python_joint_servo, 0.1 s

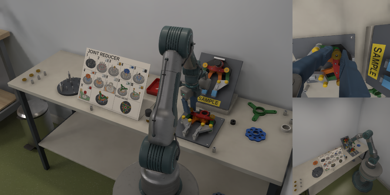R joints -21 25 114 -4 37 124, 499 171 911, 7 -2 -100, 98 -17 7, 25. Torso joints 143. Base. Camera -572 -524 1911, 59 56 -59, 66 -75 -5
arm.servo_j([-0.369, 0.440, 1.995, -0.065, 0.649, 2.161])
arm.gripper.move(0.025)
torso.move(0.143)
base.move(0.000, 0.000, 0.000)

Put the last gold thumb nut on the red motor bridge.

arm.servo_j([-0.377, 0.444, 1.987, -0.110, 0.675, 2.620])
arm.gripper.move(0.000)
